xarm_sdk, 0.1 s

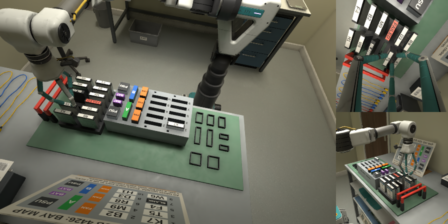R 529 -632 973, 0 1 -100, 100 -2 0, 30, tips 0 -21 199, 19 11 199, -19 11 199. Base. Camera 870 -250 1538, -56 -1 -83, -16 98 10
arm.set_servo_cartesian([528.8, -632.4, 972.6, 180.0, -0.5, 89.1])
arm.set_gripper_position(146)
arm.move_thumb(0.0, -21.4, 199.3)
arm.move_index(18.7, 10.7, 199.4)
arm.move_middle(-18.6, 10.6, 199.4)
base.move(0.0, 0.0, 0.0)

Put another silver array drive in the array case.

arm.set_servo_cartesian([528.6, -653.5, 959.0, 179.8, 0.1, 88.8])
arm.move_thumb(0.0, -21.6, 199.4)
arm.move_index(18.0, 10.7, 199.3)
arm.move_middle(-18.2, 10.6, 199.3)
